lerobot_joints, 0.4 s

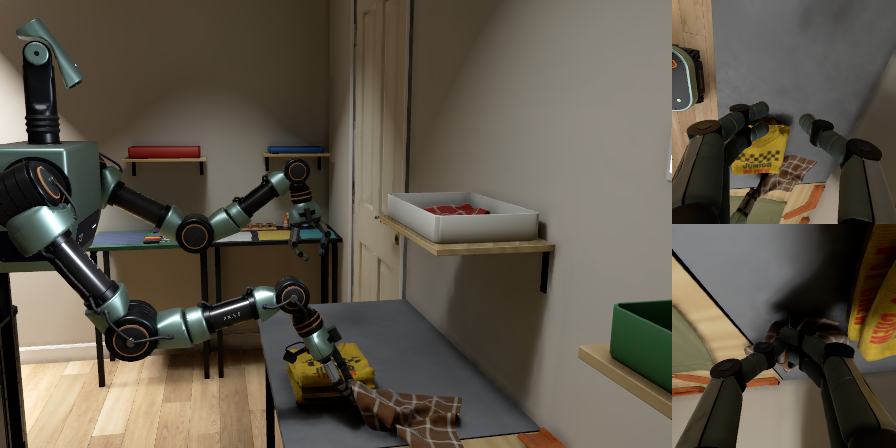R joints 26 -7 79 -12 -77 -78, 666 -212 846, 48 -9 -87, 18 98 0, 0, tips 0 -6 146, 12 4 147, -12 5 147. L joints 53 0 74 1 -116 -172, 663 237 1036, 19 -1 -98, 97 14 19, 31, tips 0 24 145, 12 -23 147, -12 -23 146. Torso joints 721. Base. Camera 419 -1363 1413, 19 97 -18, 98 -19 1
{"right_j1.pos": 26.5, "right_j2.pos": -6.6, "right_j3.pos": 78.6, "right_j4.pos": -12.1, "right_j5.pos": -76.6, "right_j6.pos": -78.1, "right_grip.pos": 0, "right_thumb_x.pos": 0.0, "right_thumb_y.pos": -6.4, "right_thumb_z.pos": 145.7, "right_index_x.pos": 11.5, "right_index_y.pos": 4.0, "right_index_z.pos": 146.5, "right_middle_x.pos": -11.5, "right_middle_y.pos": 5.2, "right_middle_z.pos": 147.3, "left_j1.pos": 53.2, "left_j2.pos": 0.1, "left_j3.pos": 73.7, "left_j4.pos": 0.6, "left_j5.pos": -115.7, "left_j6.pos": -171.8, "left_grip.pos": 24, "left_thumb_x.pos": 0.0, "left_thumb_y.pos": 24.5, "left_thumb_z.pos": 145.4, "left_index_x.pos": 11.5, "left_index_y.pos": -23.2, "left_index_z.pos": 146.6, "left_middle_x.pos": -11.5, "left_middle_y.pos": -23.1, "left_middle_z.pos": 146.4, "t1.pos": 721.1, "forward.pos": 0.0, "left.pos": 0.0, "turn_left.pos": 0.0}

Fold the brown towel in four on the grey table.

{"right_j1.pos": 32.7, "right_j2.pos": -6.0, "right_j3.pos": 81.1, "right_j4.pos": -10.3, "right_j5.pos": -89.5, "right_j6.pos": -79.3, "right_grip.pos": 0, "right_thumb_x.pos": 0.0, "right_thumb_y.pos": 19.3, "right_thumb_z.pos": 129.9, "right_index_x.pos": 11.5, "right_index_y.pos": -15.6, "right_index_z.pos": 136.3, "right_middle_x.pos": -11.5, "right_middle_y.pos": -16.4, "right_middle_z.pos": 135.9, "left_j1.pos": 53.2, "left_j2.pos": 0.1, "left_j3.pos": 73.7, "left_j4.pos": 0.6, "left_j5.pos": -115.7, "left_j6.pos": -171.8, "left_grip.pos": 24, "left_thumb_x.pos": 0.0, "left_thumb_y.pos": 24.7, "left_thumb_z.pos": 145.6, "left_index_x.pos": 11.5, "left_index_y.pos": -23.3, "left_index_z.pos": 146.5, "left_middle_x.pos": -11.5, "left_middle_y.pos": -23.9, "left_middle_z.pos": 147.0, "t1.pos": 721.2, "forward.pos": 0.1, "left.pos": 0.0, "turn_left.pos": 0.0}
